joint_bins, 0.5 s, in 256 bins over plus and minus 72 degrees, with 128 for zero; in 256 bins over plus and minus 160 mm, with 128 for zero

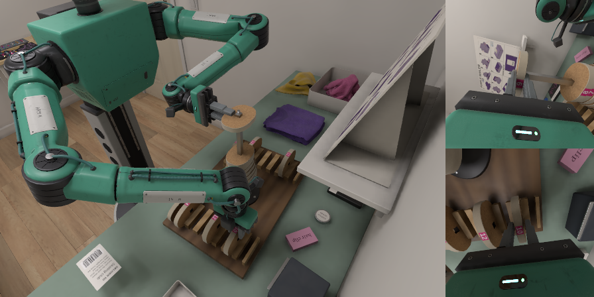R joints 81 27 -99 69 87 -75 -47, 712 -184 97, 0 0 -100, 100 0 0, 24. L joints 89 16 -107 121 -6 -105 15, 592 -12 353, 100 -1 0, 0 0 -100, 15. Torso joints 704. Base. Camera 931 -480 776, -46 57 -69, 82 57 -7

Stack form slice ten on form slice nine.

127 128 128 128 128 129 127 56 113 125 115 117 112 129 138 19 129 128 128 128
